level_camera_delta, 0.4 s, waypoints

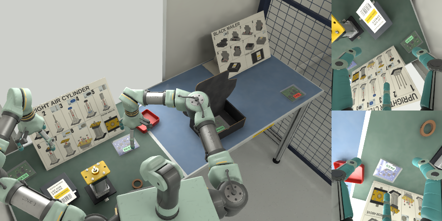R -126 1180 907, 1 100 -1, -89 1 -46, 126, tips 0 -71 146, 62 36 147, -61 35 147. L -490 1045 765, 1 100 0, -86 1 -51, 126, tips 0 71 147, 61 -35 147, -62 -36 147. Base. Camera 1318, 1 75 67, 100 -2 0

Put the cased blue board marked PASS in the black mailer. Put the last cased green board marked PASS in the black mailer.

R444542531501493501501t500500500i500500500m500500500 L384514519500486501499t500499501i499501500m500500500 B500500500
